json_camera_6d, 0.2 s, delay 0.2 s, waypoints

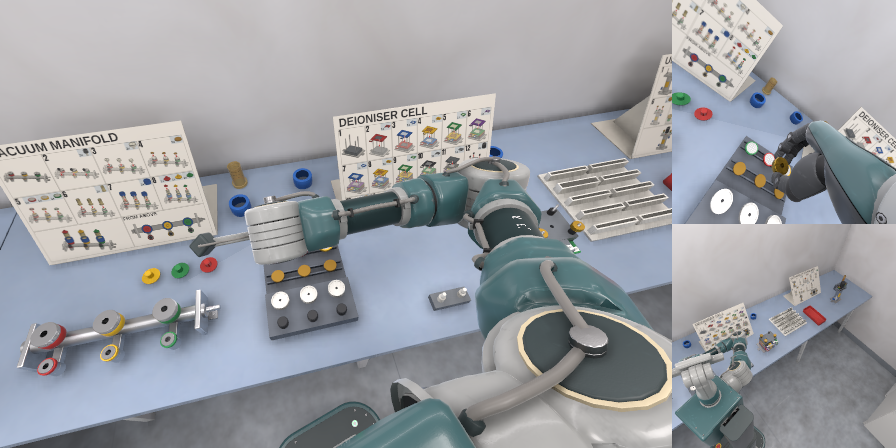R -113 38 610, 0 56 83, -22 -81 55, 17, tips 15 30 124, 24 61 125, 6 62 125, -10 43 56, -22 42 51. Base. Head -27 55. Camera 714, 0 -57 -82
{"arm": {"position": [-0.113, 0.038, 0.610], "rotation": [-0.976, 0.178, -0.122, -0.216, -0.807, 0.549], "gripper": 0.017, "thumb": [0.015, 0.030, 0.124], "index": [0.024, 0.061, 0.125], "middle": [0.006, 0.062, 0.125], "ring": [-0.010, 0.043, 0.056], "little": [-0.022, 0.042, 0.051]}, "base": [0.000, 0.000, 0.000], "head": [-0.468, 0.961]}

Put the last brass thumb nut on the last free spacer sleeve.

{"arm": {"position": [-0.114, 0.039, 0.609], "rotation": [-0.976, 0.183, -0.117, -0.217, -0.806, 0.550], "gripper": 0.002, "thumb": [0.016, 0.049, 0.118], "index": [0.022, 0.052, 0.123], "middle": [0.006, 0.052, 0.121], "ring": [-0.010, 0.043, 0.055], "little": [-0.021, 0.041, 0.051]}, "base": [-0.033, -0.037, -0.073], "head": [-0.460, 0.959]}
